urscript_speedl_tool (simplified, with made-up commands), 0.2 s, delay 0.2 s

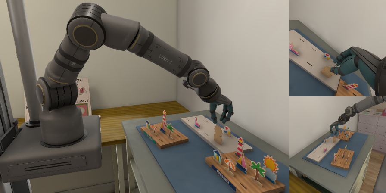R 244 289 679, 2 98 18, 96 -7 26, 14, tips 13 26 105, 17 52 106, 3 53 106. Base. Camera 396, -1 28 96, 100 4 0

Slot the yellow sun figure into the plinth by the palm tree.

speedl(in_tool([-0.014, -0.004, 0.073, 0.00, 0.00, 0.00]), a=5)
rq_move(245)
set_thumb([0.000, 0.036, 0.000])
set_index([0.000, -0.030, 0.000])
set_middle([0.000, -0.026, 0.000])
set_base([0.000, 0.000, 0.00])
